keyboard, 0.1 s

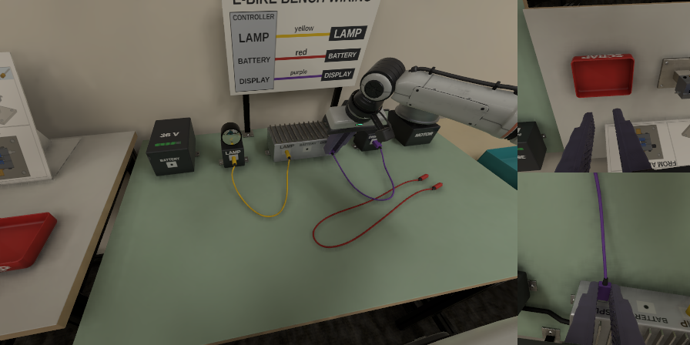R 217 399 519, -7 92 38, -98 1 -18, 16. L -487 194 163, -12 91 40, -96 0 -28, 26. Base. Head -16 44. Camera 453, 0 69 72, 100 0 0

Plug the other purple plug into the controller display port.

R> w2 x7
